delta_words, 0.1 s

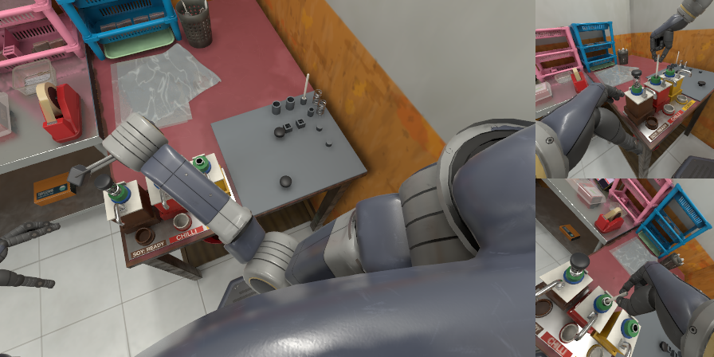R -280 531 305, -3 100 2, -60 -3 80, 0, tips 16 36 124, 16 54 125, 6 46 63, -10 43 56, -22 42 51. L -462 572 96, 55 79 26, 8 26 -96, 96, tips 15 12 123, 21 -106 124, 4 -106 125, -13 -107 122, -28 -104 102. Base. Head -22 64. Camera 764, 0 90 44, 100 0 0

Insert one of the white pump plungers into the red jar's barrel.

R down 28 away 1t501510496i502489496m500500500r500499501l500500500 L right 0
